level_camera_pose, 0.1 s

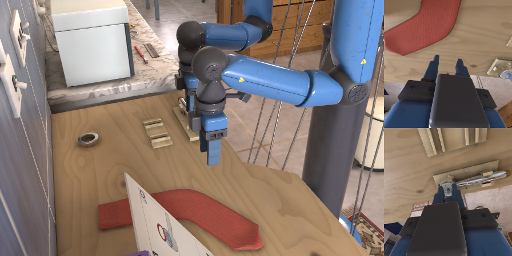R -12 555 935, 0 100 0, -28 0 96, 21. L 28 536 701, 0 100 0, -27 0 96, 43. Base. Camera 636, -1 55 83, 100 2 0
R497639484500600500472500596021 L507634425500600500473500596043 B500500500

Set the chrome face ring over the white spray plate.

R485638482500600500472500596061
